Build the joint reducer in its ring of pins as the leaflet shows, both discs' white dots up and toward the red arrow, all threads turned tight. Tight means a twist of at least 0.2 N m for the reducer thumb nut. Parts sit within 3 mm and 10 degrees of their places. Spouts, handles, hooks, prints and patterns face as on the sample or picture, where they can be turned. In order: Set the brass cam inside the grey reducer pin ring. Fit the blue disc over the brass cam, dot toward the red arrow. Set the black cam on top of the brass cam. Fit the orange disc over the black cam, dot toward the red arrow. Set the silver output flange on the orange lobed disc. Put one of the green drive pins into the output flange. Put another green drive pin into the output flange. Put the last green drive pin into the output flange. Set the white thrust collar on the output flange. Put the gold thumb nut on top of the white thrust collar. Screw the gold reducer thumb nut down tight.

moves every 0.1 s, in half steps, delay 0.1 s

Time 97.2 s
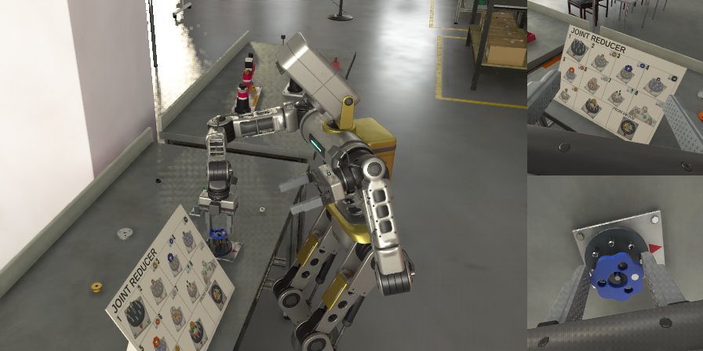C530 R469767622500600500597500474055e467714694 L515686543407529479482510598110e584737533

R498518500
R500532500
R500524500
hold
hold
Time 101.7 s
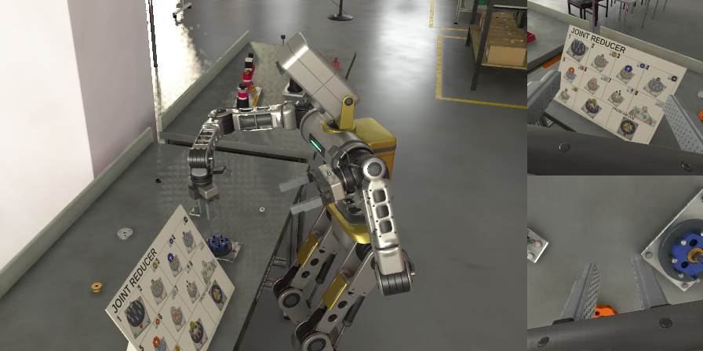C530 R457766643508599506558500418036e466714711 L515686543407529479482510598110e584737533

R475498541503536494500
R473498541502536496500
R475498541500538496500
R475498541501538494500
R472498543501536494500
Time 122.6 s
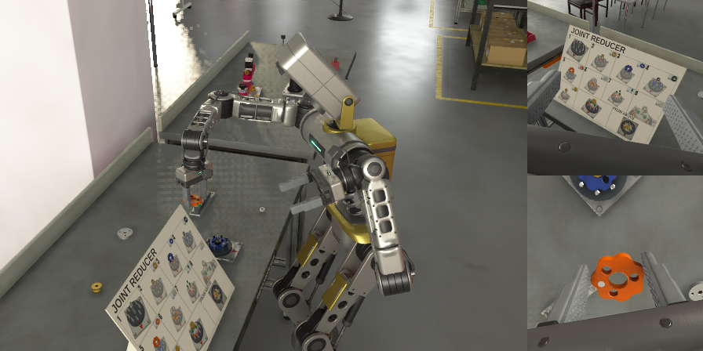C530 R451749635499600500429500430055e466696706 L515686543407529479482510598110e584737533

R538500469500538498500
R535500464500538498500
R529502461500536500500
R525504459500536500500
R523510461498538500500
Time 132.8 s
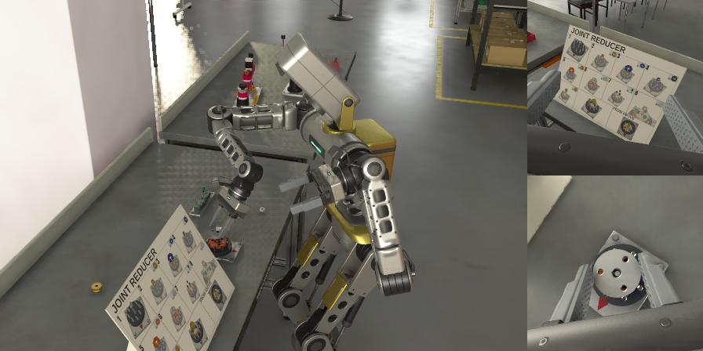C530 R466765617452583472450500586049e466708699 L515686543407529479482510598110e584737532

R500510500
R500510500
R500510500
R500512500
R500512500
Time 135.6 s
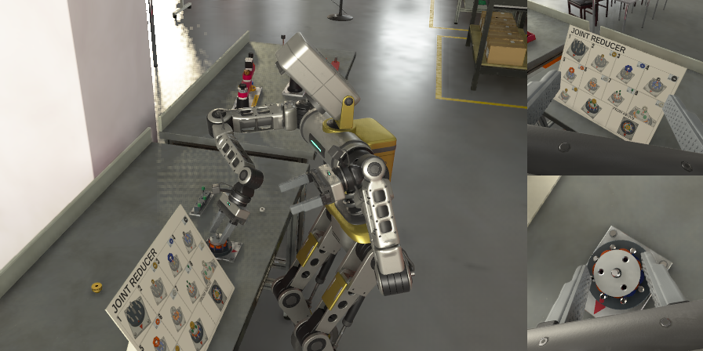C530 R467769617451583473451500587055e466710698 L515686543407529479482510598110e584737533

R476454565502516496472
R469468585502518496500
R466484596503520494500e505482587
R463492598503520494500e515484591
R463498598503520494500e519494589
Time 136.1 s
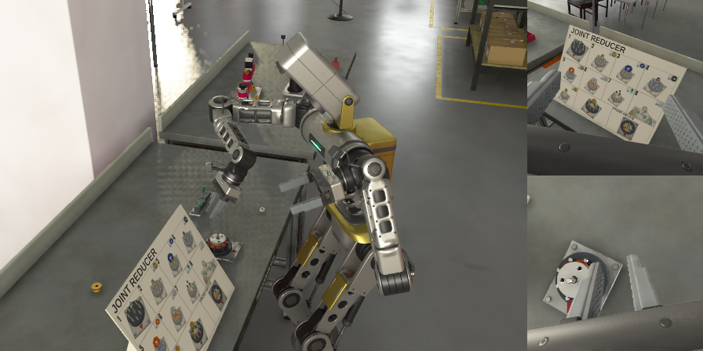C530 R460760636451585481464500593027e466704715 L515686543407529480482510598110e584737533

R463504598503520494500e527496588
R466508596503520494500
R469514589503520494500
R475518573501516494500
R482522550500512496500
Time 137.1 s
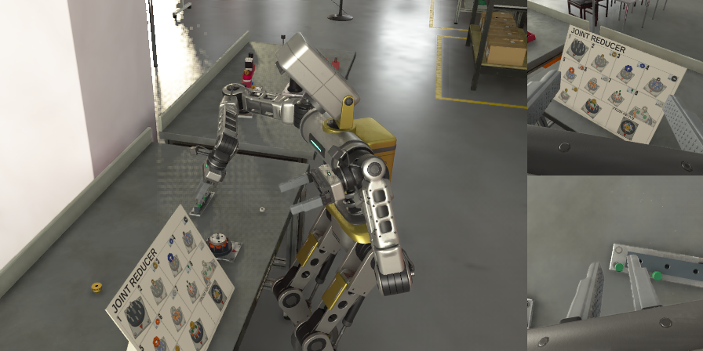C530 R448765669455589495488500599027e477705743 L515686543407529479482510598110e584737533

R496522501
R498530502
R500532502
R500528500
R500522500
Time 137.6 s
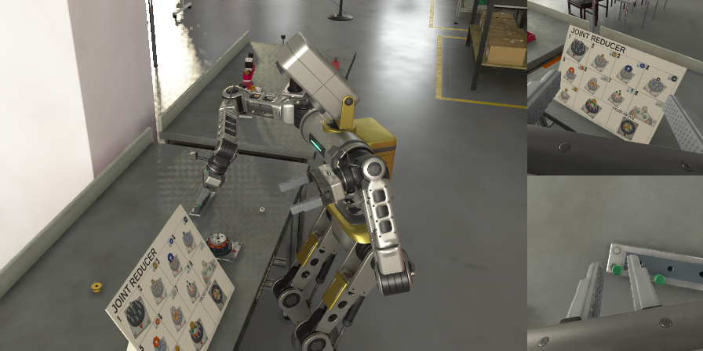C530 R447771669455589495488500599027e476707743 L515686543407529479482510598110e584737533

R500512500
hold
hold
R500500500500500500480
hold
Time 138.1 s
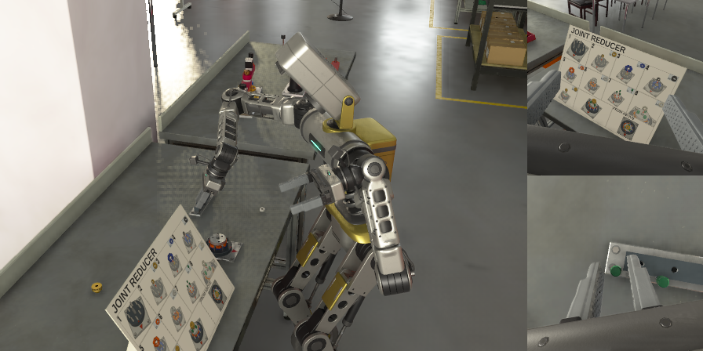C530 R447774669455589495488500599027e476709743 L515686543407529479482510598110e584737533

hold
hold
R500496500
R500480500e500484502
R501464494
R510460469500502500500
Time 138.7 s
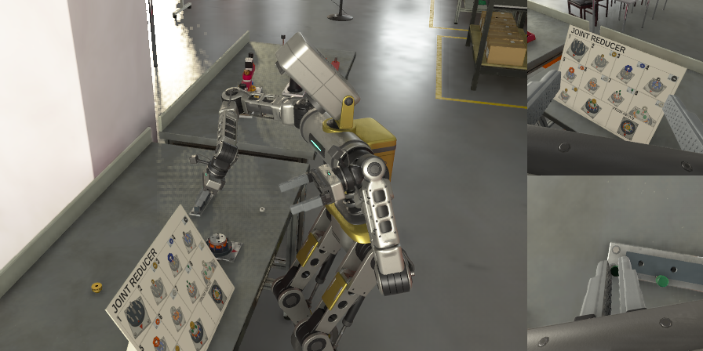C530 R447772669455589495488500599010e476708743 L515686543407529479482510598110e584737533

R520464440500504500500
R525472416500506500500
R528480407500508500500e460490400
R528484405500508500500
R528484405500506500500
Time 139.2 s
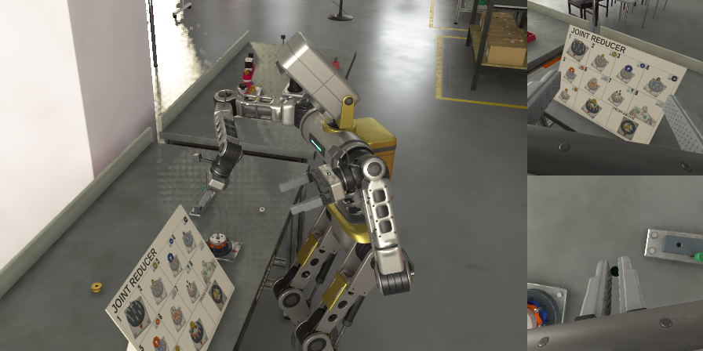C530 R453763653455589497493500600010e469705726 L515687543407529479482510598110e584737533

R530488405498506500500
R530490407498506500500
R527492411500506500500
R524498420500506500500
R515508445
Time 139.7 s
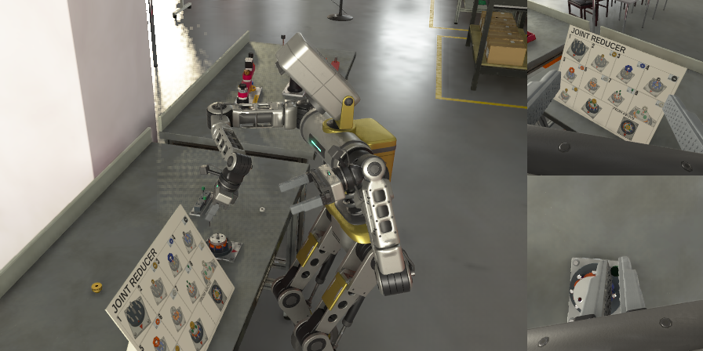C530 R460760627454589500499500600010e466705697 L515686543407529479482510598110e584737533

R507516473
R503512490
hold
hold
hold
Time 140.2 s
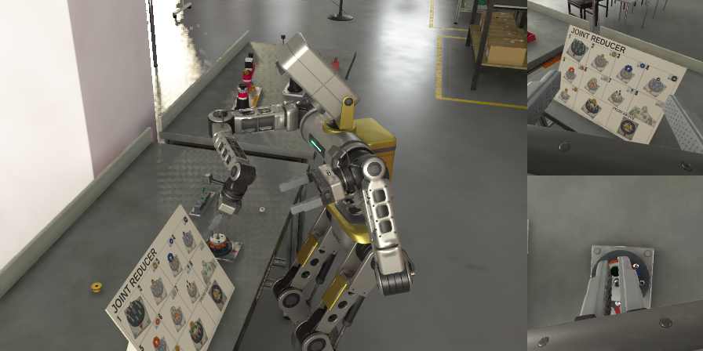C530 R463762619454589500500500600010e467707688 L515686543407529479482510598110e584737533

R500502502
R498506500
R498508500
R500510500
R500510500
R500510500
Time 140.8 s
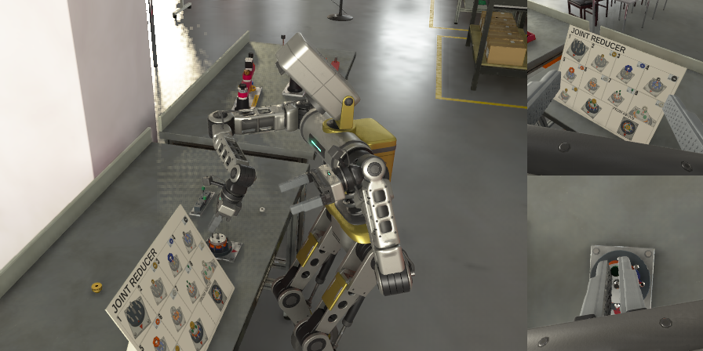C530 R463764619454589500500500600010e467707688 L515686543407529479482510598110e584737533

R500510500
R500510500
R500510500
R500510500
R500512500
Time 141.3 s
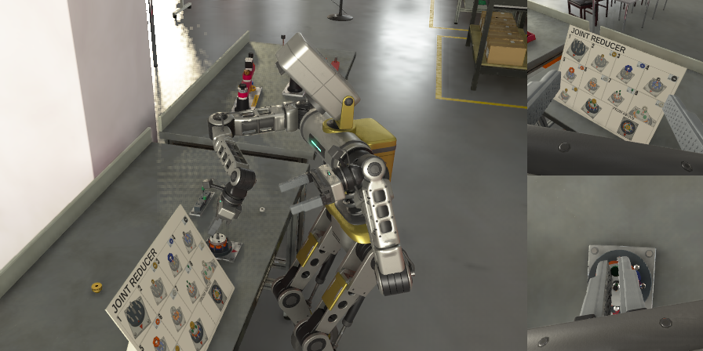C530 R463767619454589500500500600010e467709688 L515686543407529479482510598110e584737533

R500512500
R500510500e500496498
R500510500
R500506500
hold
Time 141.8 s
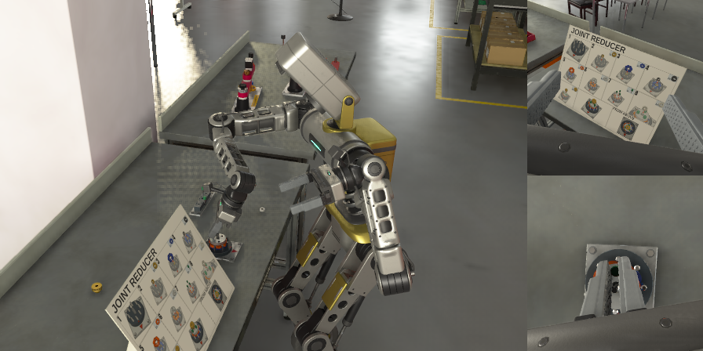C530 R463770619454589500500500600010e467709688 L515686543407529479482510598110e584737533

R500504500
hold
hold
R500500500
hold
hold
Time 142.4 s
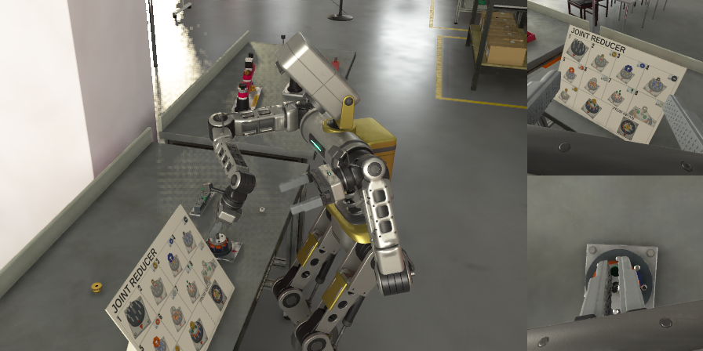C530 R463770619454589500500500600010e468709688 L515687543407529479482510598110e584737533

hold
R500500500500500500506
hold
hold
hold
R500494500
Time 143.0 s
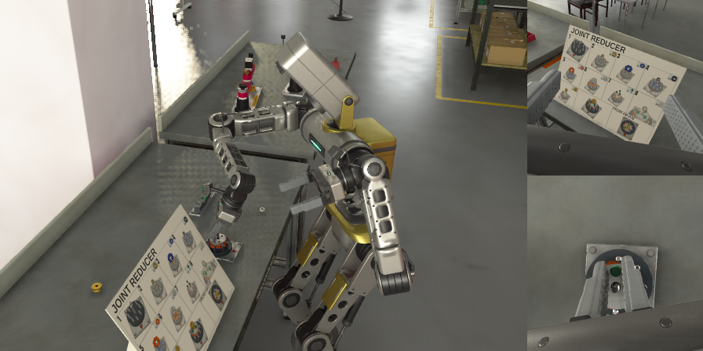C530 R463770619454589500500500600016e468709688 L515686543407529479482510598110e584737533

R500478500
R499464512500496500500
R493466539500486500500
R488478567500476500512
R484490583500468500500
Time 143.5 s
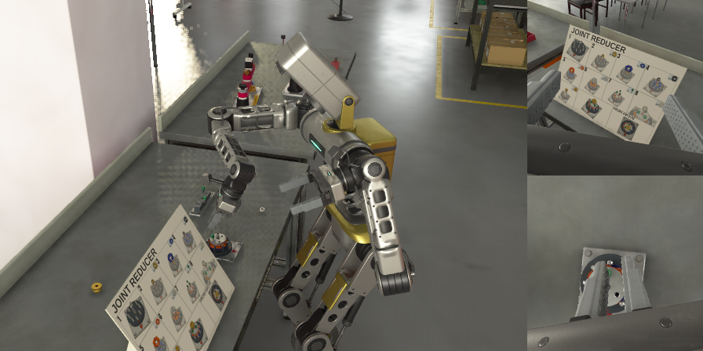C530 R462763625454589497493500600017e466706693 L515687543407529480482510598110e584737533

R483500591500464500500
R482504593500464500500
R484504595502464500500
R484504595502464500500e542492628
R482506593500464500500e557492626
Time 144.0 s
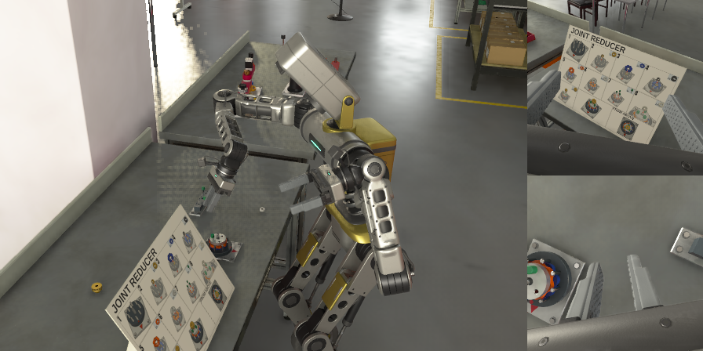C530 R457763650458589482460500592028e469704727 L515686543407529480482510598110e584737533

R482506593500464500500e568496619
R484506593500466500500e577500608
R485504587500468500500e577502590
R487504573502472500500e566502567
R489504555502478500500e549502544
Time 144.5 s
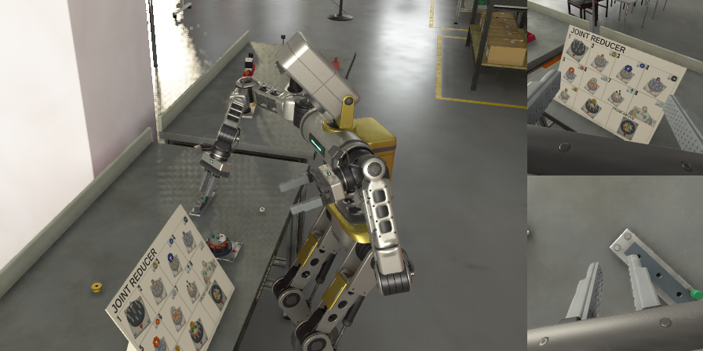C530 R453764674466589469434500575028e488703758 L515686543407529480482510598110e584737533

R494502535502486500500e529502524
Re513500512
hold
R500500500500500500500
hold
hold
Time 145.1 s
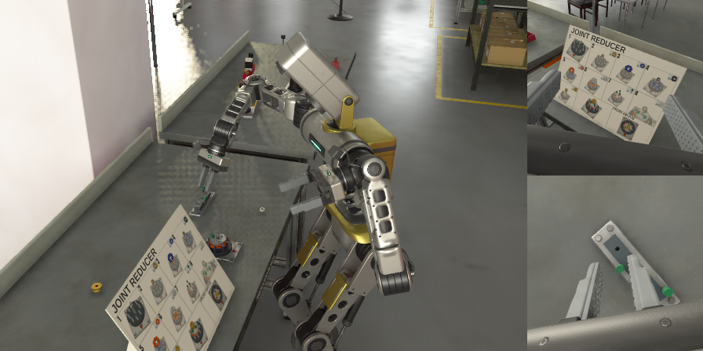C530 R452765680468589467428500569028e496703764 L515686543407529479482510598110e584737533

R498512500
R498524502
R498532502
R500532502
R500528500
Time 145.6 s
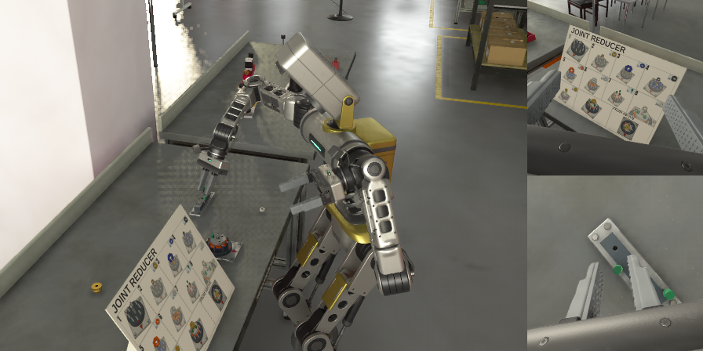C530 R451769680468589467428500569028e495705764 L515686543407529479482510598110e584737533

R500522500
hold
hold
R500500500
hold
R500500500500500500479
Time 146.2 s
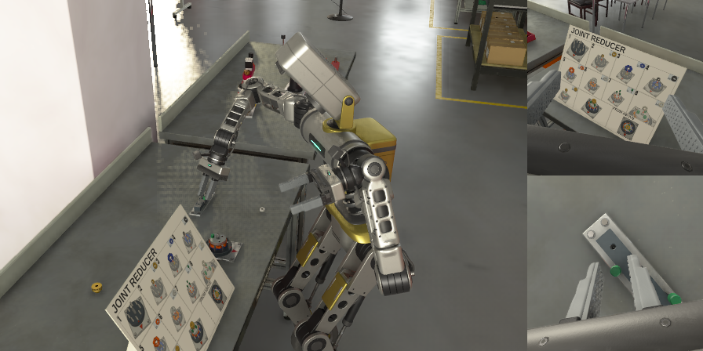C530 R451774680468589467428500569028e495706763 L515686543407529479482510598110e584737533

hold
hold
hold
R500496500
R500478500
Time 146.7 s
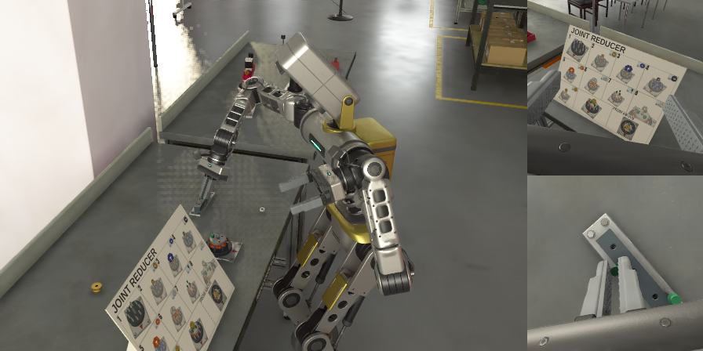C530 R451774680468589467428500569009e495706763 L515686543407529479482510598110e584737533

R500458498500498500500
R498434484500490500500
R494422465500480500500
R490434436500474500500e456474462
R487458412500472500500e437474442
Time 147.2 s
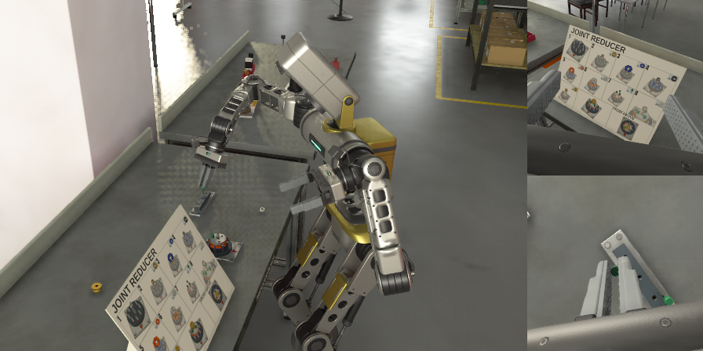C530 R451759675472589464421500561009e494703763 L515686543407529479482510598110e584737533

R487480398500472500500e427480420
R489492394500472500500
R500498391500472500500
R514500391500472500500
R531500395498470500500
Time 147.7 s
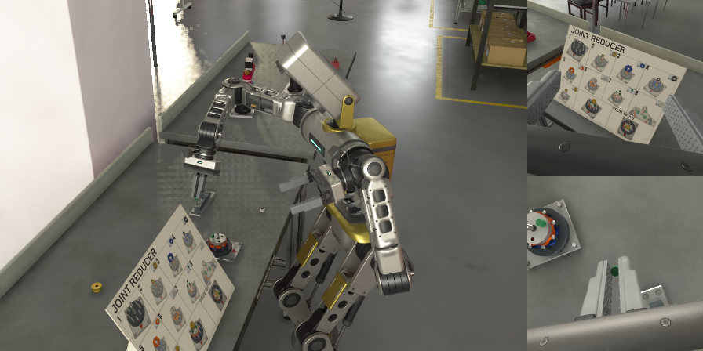C530 R449755647483589458407500538009e476698742 L515686543407529479482510598110e584737533

R545500401498472500500e468496419
R554500408500472500500e474494420
R561504413500472500500e479500425
R562516421498474500500e485506430
R553526432498476502500e490512436
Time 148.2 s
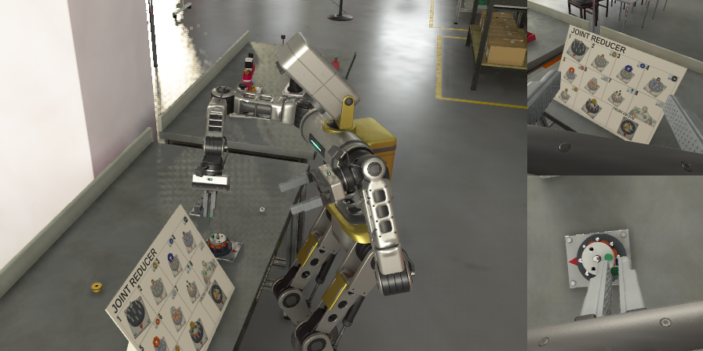C530 R463755621495589455401501512009e467698720 L515686543407529479482510598110e584737533

R534532458500482502500e494522455
R514534482500490500500e497522477
R504522497
hold
hold
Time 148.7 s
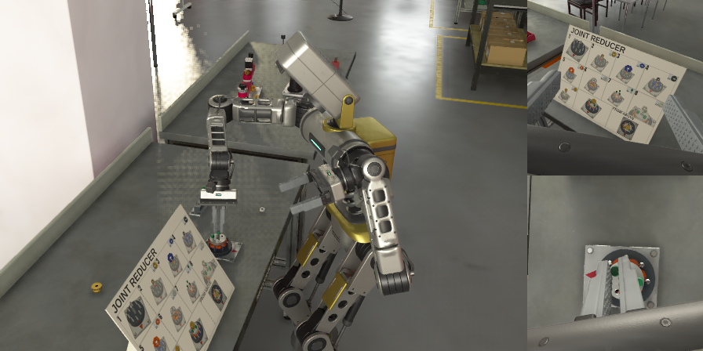C530 R469763613500589454400500501009e466702709 L515687543407529480482510598110e584737533

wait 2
R500502500
R500506498500498500500
R500510498
R500510500
R500510500
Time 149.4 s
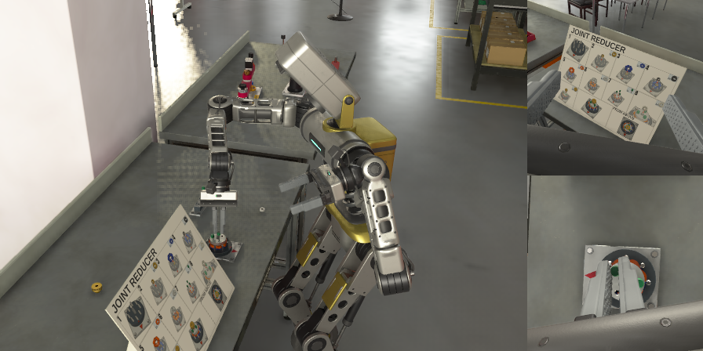C530 R469764613500589454400500500009e466703709 L515686543407529479482510598110e584737533

R500510500
R500510500
R500510500
R500510500
R500510500
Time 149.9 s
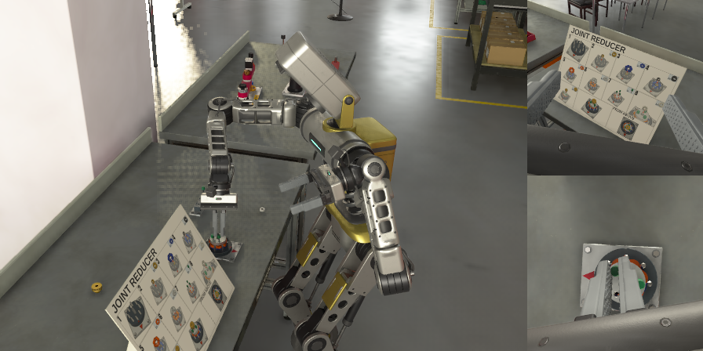C530 R469766613500589454400500500009e466704709 L515686543407529479482510598110e584737533

R500510500
R500510500
R500512500
R500510500
R500506500
